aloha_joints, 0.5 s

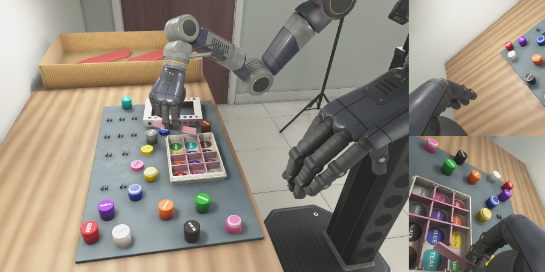R joints 1 43 -15 80 39 -94 -40, 543 -33 73, 0 0 -100, 42 91 0, 0, tips 15 41 124, 23 54 126, 6 54 125, -10 43 56, -22 42 51. L joints 90 77 -47 114 83 -99 15, 375 389 260, 0 0 -100, -100 0 0, 96, tips 15 12 123, 21 -106 124, 4 -106 125, -13 -107 122, -28 -104 102. Torso joints 520. Base. Camera 591 648 513, -15 -80 -57, -99 17 3
[1.572, 1.346, -0.818, 1.992, 1.446, -1.729, 0.266, 1.00, 0.015, 0.012, 0.123, 0.021, -0.106, 0.124, 0.004, -0.106, 0.125, -0.013, -0.107, 0.122, -0.028, -0.104, 0.102, 0.014, 0.755, -0.265, 1.391, 0.678, -1.642, -0.704, 0.00, 0.015, 0.041, 0.124, 0.023, 0.054, 0.126, 0.006, 0.054, 0.125, -0.010, 0.043, 0.056, -0.022, 0.042, 0.051, 0.520, 0.000, 0.000, 0.000]

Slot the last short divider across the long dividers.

[1.572, 1.346, -0.818, 1.992, 1.446, -1.729, 0.266, 1.00, 0.015, 0.012, 0.123, 0.021, -0.106, 0.124, 0.004, -0.106, 0.125, -0.013, -0.107, 0.122, -0.028, -0.104, 0.102, -0.024, 0.780, -0.302, 1.332, 0.825, -1.734, -0.934, 0.00, 0.017, 0.056, 0.118, 0.022, 0.047, 0.123, 0.005, 0.047, 0.122, -0.010, 0.043, 0.056, -0.022, 0.042, 0.051, 0.520, 0.000, 0.000, 0.000]
